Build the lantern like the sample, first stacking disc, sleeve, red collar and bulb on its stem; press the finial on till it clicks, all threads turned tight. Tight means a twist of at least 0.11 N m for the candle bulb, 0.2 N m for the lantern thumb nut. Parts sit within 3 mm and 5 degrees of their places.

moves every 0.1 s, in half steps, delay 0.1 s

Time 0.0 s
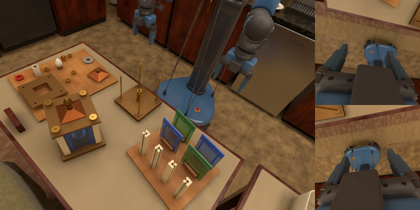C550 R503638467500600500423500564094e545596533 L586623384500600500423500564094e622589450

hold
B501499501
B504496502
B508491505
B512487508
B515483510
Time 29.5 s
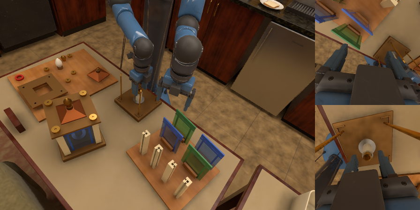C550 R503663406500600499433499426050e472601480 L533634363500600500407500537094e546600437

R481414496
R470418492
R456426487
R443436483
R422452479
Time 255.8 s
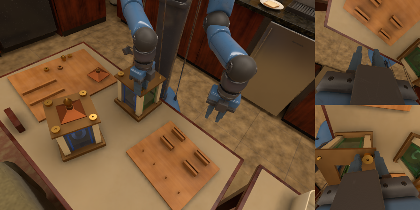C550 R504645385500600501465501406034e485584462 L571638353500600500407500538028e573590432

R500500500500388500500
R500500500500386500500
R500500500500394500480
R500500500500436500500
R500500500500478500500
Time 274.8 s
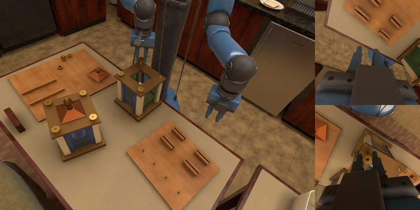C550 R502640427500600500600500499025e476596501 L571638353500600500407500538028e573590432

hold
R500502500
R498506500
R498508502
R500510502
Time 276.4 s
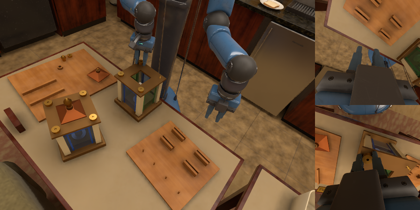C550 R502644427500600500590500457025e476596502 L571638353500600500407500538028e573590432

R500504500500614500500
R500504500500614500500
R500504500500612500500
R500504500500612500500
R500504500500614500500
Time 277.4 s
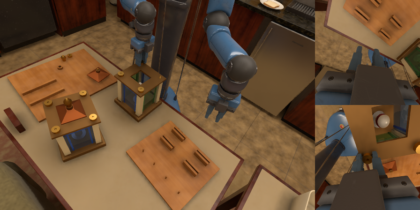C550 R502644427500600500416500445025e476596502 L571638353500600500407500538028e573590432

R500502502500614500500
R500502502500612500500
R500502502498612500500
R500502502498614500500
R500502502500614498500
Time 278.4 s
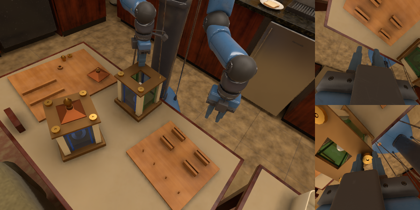C550 R502644427500600500496500600025e476596502 L571638353500600500407500538028e573590432

R500502500498612500500
R500502500498606500500
R500502500500566500500
R500502500500524500500
hold
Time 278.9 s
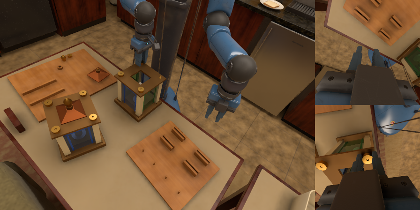C550 R502644427500600500570500571025e476596502 L571638353500600500407500538028e573590432

hold
R500500500
hold
hold
hold
R500500500500500500510
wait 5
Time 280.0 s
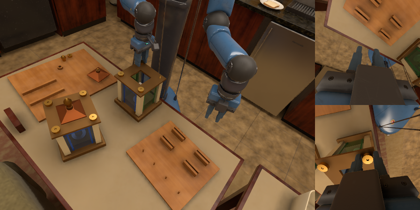C550 R502644427500600500571500571035e476596502 L571638353500600500407500538028e573590432

R500500500500498500500
R500500500500462500500
R500500500500418500500
R500500502500394500500
R500500502500388500500
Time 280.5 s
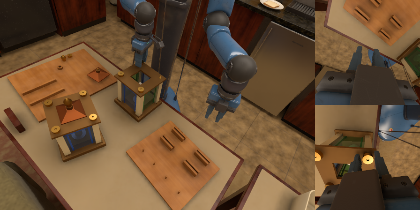C550 R502644427500600500527500596035e476596502 L571638353500600500407500538028e573590432

R500500500500388500500
R500500500500388500500
R500500500500388500500
R500500500500388500500
R500500500500388500500
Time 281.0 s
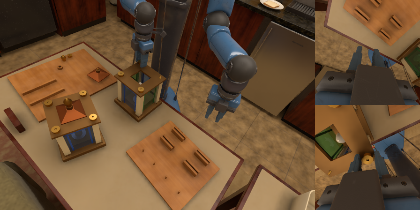C550 R502645427500600500422500563035e476596502 L571638353500600500407500538028e573590432

R500500500500388502500
R500500502500388502500
R500498500500386500500
R500498500500386500500
R500500500500388500500
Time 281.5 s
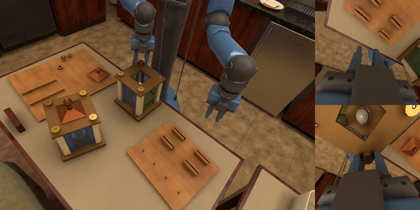C550 R502644427500600500404500472035e476596502 L571638353500600500407500538028e573590432

R500500502500388502500
R498500500500388502500
R500500500500388500500
R500500500500388500500
R500498500500388502500
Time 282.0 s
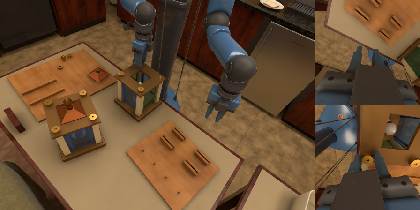C550 R502645427500600500478500403035e476596502 L571638353500600500407500538028e573590432

R500498500500388502500
R500500500500388500500
R500500500502388500500
R500500500500388500500
R500500500500390500482
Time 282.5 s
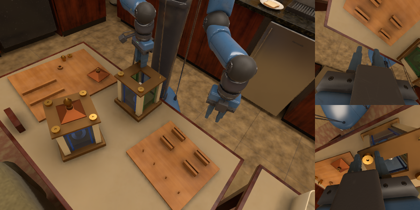C550 R502645427500600500574500433035e476596502 L571638353500600500407500538028e573590432

R500500502500426500500
R500498502500470500500
hold
hold
hold
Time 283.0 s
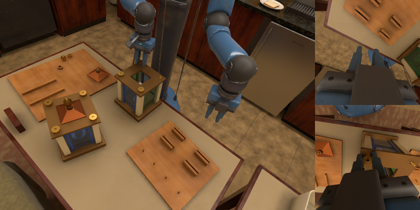C550 R502645427500600500592500462023e476596502 L571638353500600500407500538028e573590432

R500500500500504500500
R500500500500538500492
R500500500500584500500
R500500500500606500500
R500500500500612500500
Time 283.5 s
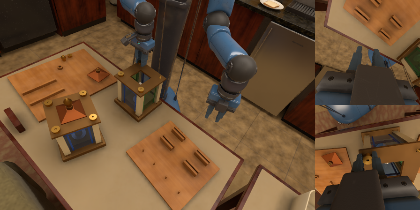C550 R502645427500600500561500421023e476596502 L571638353500600500407500538028e573590432

R498500500500612500500
R498500500500612500500
R498500500500612500500
R498500500500612500500
R498500500498614500500
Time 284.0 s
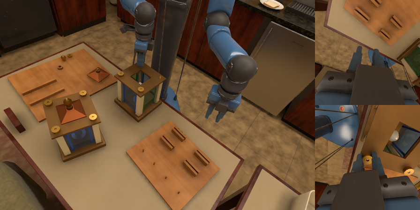C550 R502645427500600500461500408023e476596502 L571638353500600500407500538028e573590432

R498500500498614500500
R498500502500612500500
R498500502500612500500
R500500502498612500500
R500500502498612500500
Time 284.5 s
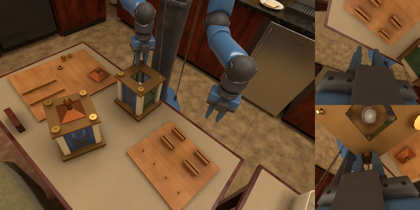C550 R502645427500600500400500501023e476596502 L571638353500600500407500538028e573590432

R500500502500612500500
R500500502500612500500
R500500502500612500500
R500500502500612500500
R500500502500612500500
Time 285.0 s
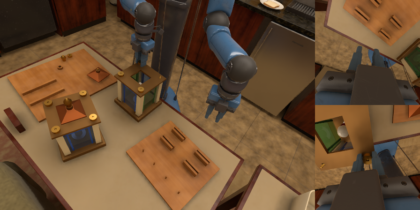C550 R502645427500600500443500582023e476596502 L571638353500600500407500538028e573590432

R500500502498612500500
R500500502498614500500
R500500502498614500500
R500500500498612498500
R500500500498608498500
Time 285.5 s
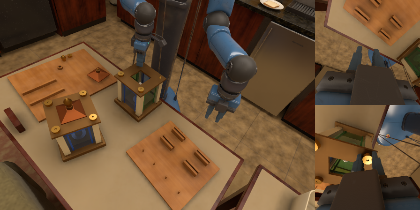C550 R502645427500600500544500590023e476596502 L571638353500600500407500538028e573590432

R500500500498574500500
R500500500500530500500
hold
hold
R500500500500500500511
hold
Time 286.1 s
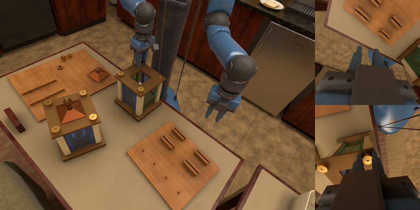C550 R502645427500600500571500570023e476596502 L571638353500600500407500538028e573590432

hold
hold
R500498500500482500500
R500498500500438500500
R500500500500402500500
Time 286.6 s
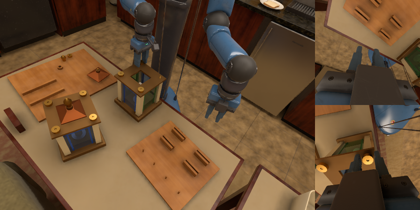C550 R502645427500600500563500578034e476596502 L571638353500600500407500538028e573590432

R500500500500388500500
R500500502500386500500
R500500502500388500500
R500500500500388500500
R500498500500386500500
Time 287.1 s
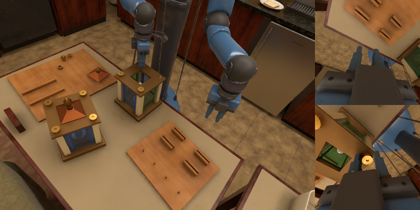C550 R502645427500600500464500593034e476596502 L571638353500600500407500538028e573590432

R500498500500386500500
R500500500500388502500
R500500500500388502500
R500500500500388500500
R500500500500386500500
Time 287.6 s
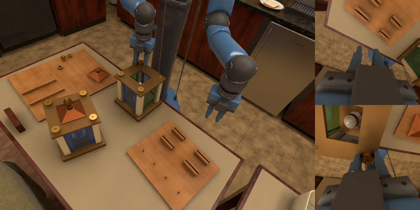C550 R502645427500600500401500513034e476596502 L571638353500600500407500538028e573590432

R500500500500386500500
R500498500500388500500
R500498500500388502500
R500500500500386502500
R500500500500388500500
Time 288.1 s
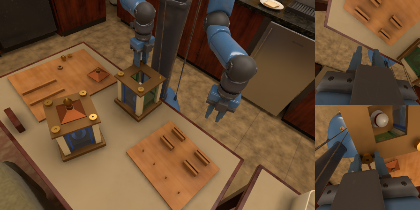C550 R502645427500600500442499419034e476596502 L571638353500600500407500538028e573590432

R500500502500388500500
R500500502500386502500
R500498500500388502500
R500498500500388500500
R500500500500404500482
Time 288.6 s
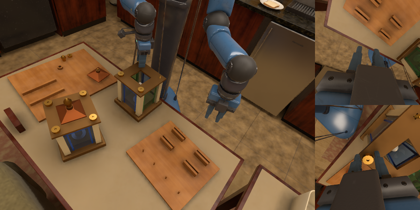C550 R502645427499600500543500410034e476596502 L571638353500600500407500538028e573590432

R500500500500448500500
hold
hold
R500500500500500500500
hold
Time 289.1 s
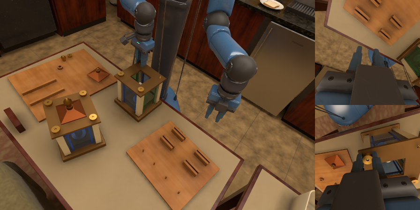C550 R502645427500600500570500429023e476596502 L571638353500600500407500538028e573590432

R500500500500518500500
R500500500500562500500
R500500500500598500500
R500500500500610500500
R500500500500612500500
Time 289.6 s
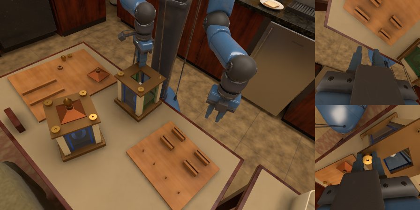C550 R502645427500600500526500403023e476596502 L571638353500600500407500538028e573590432

R500500500500614500500
R500500500500614500500
R500500500500612500500
R500500500498612500500
R500500500498614500500
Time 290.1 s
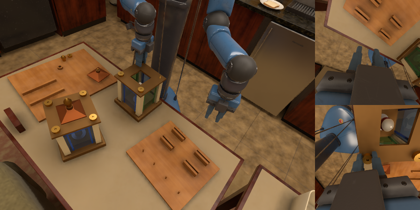C550 R502645427499600500428500431023e476596502 L571638353500600500407500538028e573590432

R500500500498614500500
R500500500498612500500
R500500500498612500500
R500500500498614500500
R500500500498614500500
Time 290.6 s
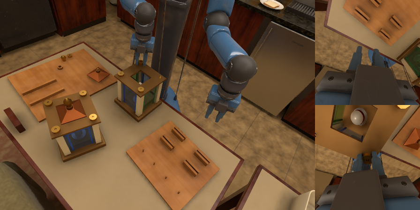C550 R502645427500600500405499530023e476596502 L571638353500600500407500538028e573590432

R500500500498614500500
R500500500498612500500
R500500500498614500500
R500500500498614498500
R500500500498612498500
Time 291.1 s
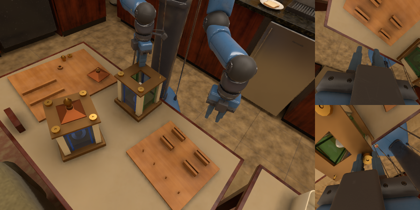C550 R502645427499600500481500598023e476596502 L571638353500600500407500538028e573590432

R500500500500612500500
R500500500500614500500
R500500500498596500500
R500500500498552500500
hold
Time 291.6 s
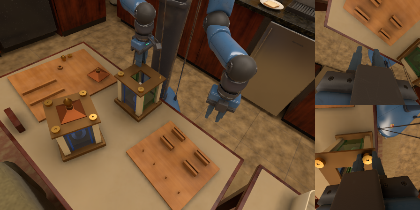C550 R502645427500600500569500572023e476596502 L571638353500600500407500538028e573590432

R500500500500502500500
hold
hold
R500500500500500500511
hold
hold
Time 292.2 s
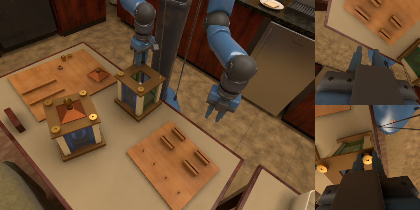C550 R502645427500600500571500570026e476596502 L571638353500600500407500538028e573590432

hold
hold
hold
R500500502500482500500
R500500502500438500500
R500498500500402500500
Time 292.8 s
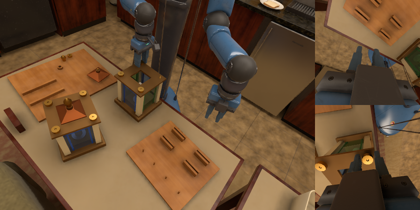C550 R502645427500600500546500589034e476596502 L571638353500600500407500538028e573590432

R500498500500390500500
R500500500500388500500
R500500500500386500500
R500500500500386500500
R500500500500388500500
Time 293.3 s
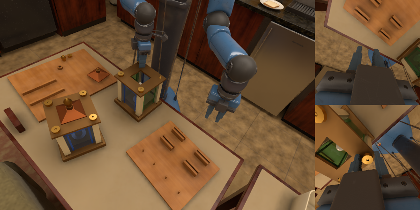C550 R502645427500600500454500589034e476596502 L571638353500600500407500538028e573590432

R500500500500388500500
R500498500500386500500
R500498500500386502500
R500500500500388502500
R500500500500386500500
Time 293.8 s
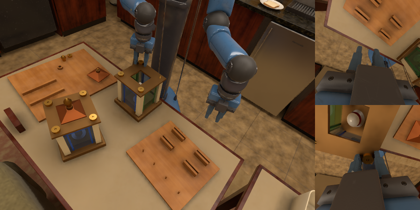C550 R502645427499600500400499502034e476596502 L571638353500600500407500538028e573590432

R500500500500386500500
R498500502500388502500
R500500502500388502500
R500498500502386500500
R500498500502386500500
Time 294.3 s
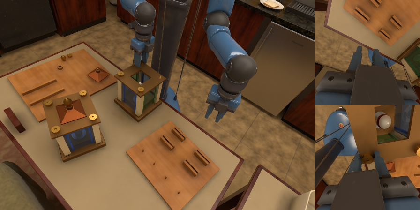C550 R502645427500600500450500413034e476596502 L571638353500600500407500538028e573590432

R500500500500388500500
R500500500500388500500
R500500500500386500500
R500500500500388500500
R500500502500406500481
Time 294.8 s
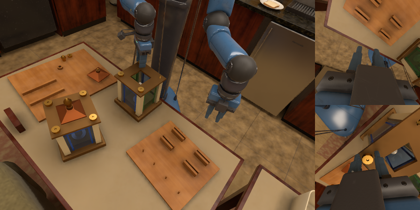C550 R502645427500600500552500415034e476596502 L571638353500600500407500538028e573590432

R500498500500448500500
hold
R500500500
hold
hold
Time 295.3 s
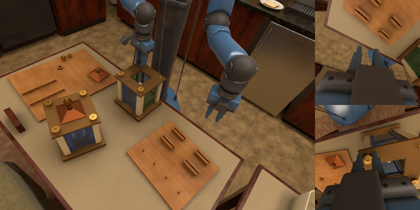C550 R502645427500600500570500429023e476596502 L571638353500600500407500538028e573590432

R500500500500516500500
R500500500500558500500
R500500500498594500500
R500500500498608500500
R500500500500610500500
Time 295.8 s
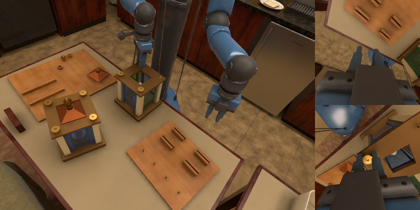C550 R502645427500600500518500402023e476596502 L571638353500600500407500538028e573590432

R500500500500610500500
R500500500500608500500
R500500500498608500500
R500500500498608500500
R500500500498610500500
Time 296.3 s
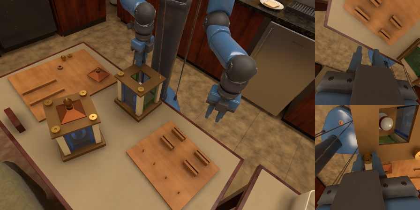C550 R502645427500600500418500442023e476596502 L571638353500600500407500538028e573590432

R500500500498610500500
R500500500498608500500
R500500500498608500500
R500500500498610500500
R500500500498610500500
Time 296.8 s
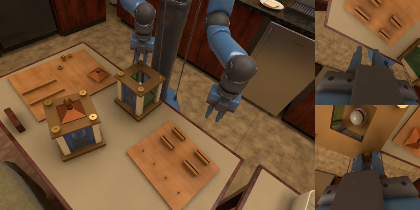C550 R502645427500600500405500531023e476596502 L571638353500600500407500538028e573590432

R500500500500608500500
R500500500500608500500
R500500500498608500500
R500500500498610500500
R500500500498610500500
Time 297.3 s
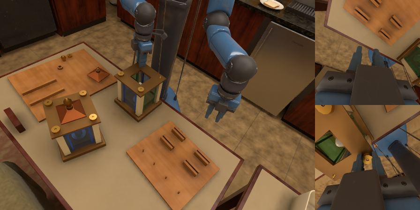C550 R502645427499600500487500599023e476596502 L571638353500600500407500538028e573590432

R500500500500594498500
R500500500500554498500
hold
hold
R498500500500504500515
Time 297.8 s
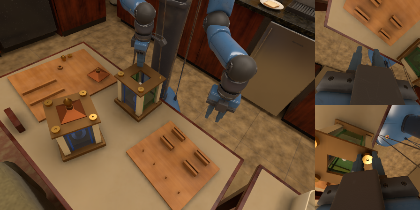C550 R502645427500600500519500598024e476596502 L571638353500600500407500538028e573590432

hold
hold
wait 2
R500500500
hold
R500482502
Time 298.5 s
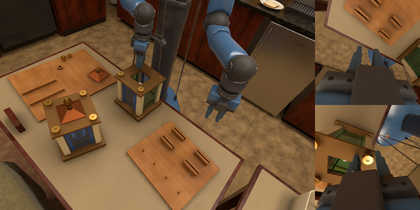C550 R502645427500600500520500598039e476596502 L571638353500600500407500538028e573590432

R498462500
R475456498500492500500
R446460496500482500500
R417484496500474502500
R397516497500470502500
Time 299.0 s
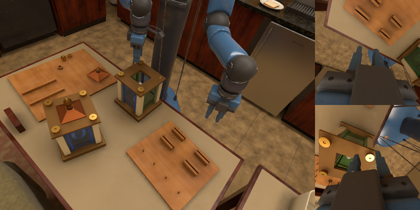C550 R491636427500600500509500600039e475596503 L571638353500600500407500538028e573590432

R389534499500468500500
R390536503500466500500
R390536511500464502500
R392538521498464502503
R395538532498464502500
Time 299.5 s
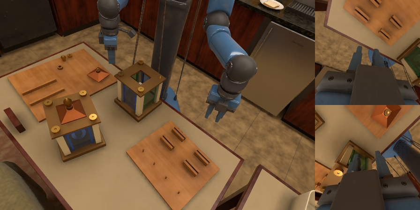C550 R461646429501600500477500597039e474596507 L571638353500600500407500538028e573590432

R396538540500464502500
R398536546500466502500
R401538551500466502500
R404538555500464502500
R407538560500464502500
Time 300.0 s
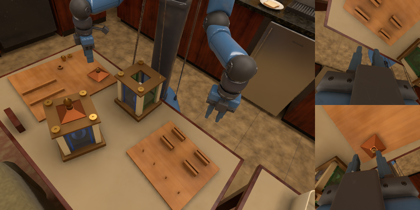C550 R436655440501600500449501586042e475596510 L571638353500600500407500538028e573590432

R411538568500464502500
R416538574500464502500
R424538581500464502500
R434540587500464502503
R440540590500464502500
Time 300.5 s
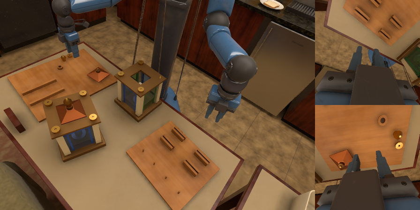C550 R412666462501600499421501561042e476596509 L571638353500600500407500538028e573590432

R445538591500466502500
R457544573503474503500
R470550550502482502500
R483548526500488502500
R492540512
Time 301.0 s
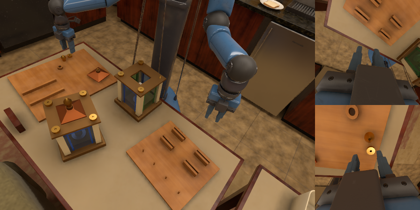C550 R402677478501600499410501543045e473596507 L571638353500600500407500538028e573590432

R499526504
hold
R500500500
hold
R500500500
R500508498
